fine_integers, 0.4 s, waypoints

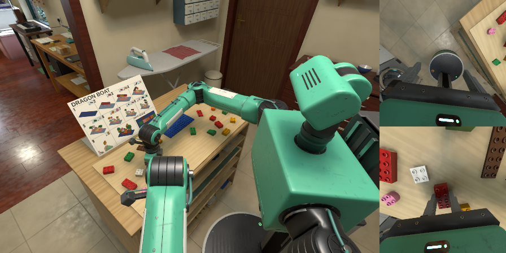R 561 -168 29, 0 0 -100, 3 -100 0, 31. L 412 177 253, 0 0 -100, 10 -99 0, 110. Base. Camera 354 414 792, 6 -76 -65, -99 -10 3
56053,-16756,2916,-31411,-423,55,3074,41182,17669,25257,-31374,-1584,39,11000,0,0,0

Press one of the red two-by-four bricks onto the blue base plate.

56022,-16849,4571,-31404,-532,26,2074,41183,17685,25253,-31405,-1478,79,11000,2,15,8
